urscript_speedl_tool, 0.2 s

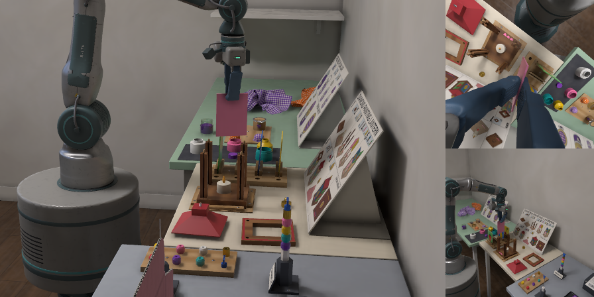R 30 387 1652, 0 100 1, -19 -1 98, 2. Base. Camera 637, 0 30 95, 100 -1 0

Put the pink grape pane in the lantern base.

speedl(in_tool([0.061, -0.131, -0.057, 0.02, -0.02, 0.79]), a=5)
rq_move(255)
set_base([0.000, 0.000, 0.00])
